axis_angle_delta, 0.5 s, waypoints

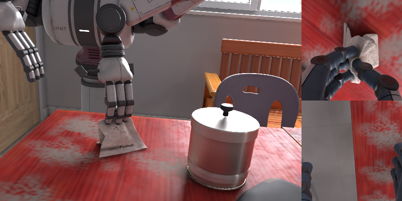R 633 -74 933, 0 0 -100, 0 100 0, 126, tips 0 -75 145, 23 74 147, 0 74 147, -23 74 147. L 586 176 825, 19 12 -97, -82 -52 -23, 2, tips 0 9 147, 23 -1 147, 0 -11 149, -23 -3 147. Camera 1209 281 1076, -95 -3 -31, -6 100 7

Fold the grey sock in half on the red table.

right position: 0.0 0.0 0.0; rotation: 0.81 -0.52 -0.27 0.1
left position: -0.5 -0.3 1.7; rotation: 0.54 -0.84 0.01 8.3; gripper: 0.0; thumb: 0.0 -1.4 -0.6; index: 0.0 0.5 -0.2; middle: 0.0 1.1 -0.4; ring: 0.0 0.5 -0.2
